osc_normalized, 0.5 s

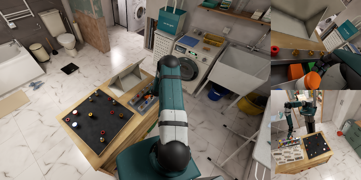R 583 -192 99, 1 0 -100, 93 -37 1, 45, tips 14 15 124, 24 76 125, 5 76 125. Base. Head -18 52. Camera 12 149 1001, 59 -19 -79, -31 -95 0

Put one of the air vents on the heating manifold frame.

[-0.010, 0.000, 0.101, 0.000, 0.000, 0.000, -0.08, 0.004, 0.011, 0.000, 0.000, 0.000, 0.000, 0.000, 0.000, 0.000, 0.000, 0.000, 0.000, 0.000, 0.000]
